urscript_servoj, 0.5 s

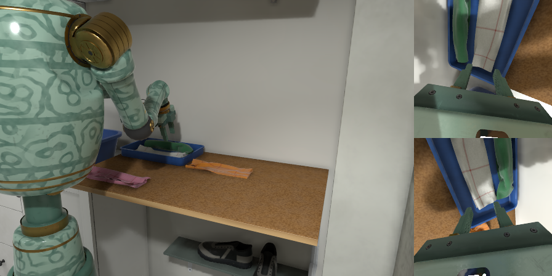R joints 35 -9 -18 79 140 111 74, 563 -84 122, 38 1 -93, 93 0 38, 48. L joints 56 16 -64 79 65 -98 -7, 563 85 121, 37 -1 -93, -93 1 -37, 48. Torso joints 459. Base. Camera -533 -774 440, 88 41 -25, 42 -91 1
servoj([0.6075, -0.1526, -0.3229, 1.3771, 2.4356, 1.9356, 1.2904]) # right
rq_move(144) # right
servoj([0.9792, 0.2789, -1.1180, 1.3745, 1.1421, -1.7089, -0.1264]) # left
rq_move(144) # left
set_torso([0.459])
set_base([0.000, 0.000, 0.0000])

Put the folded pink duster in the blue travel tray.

servoj([0.6003, -0.1486, -0.3313, 1.3981, 2.4269, 1.9526, 1.2864]) # right
servoj([0.9755, 0.2865, -1.1188, 1.3973, 1.1422, -1.7199, -0.1110]) # left
set_base([-0.025, -0.001, -0.0001])
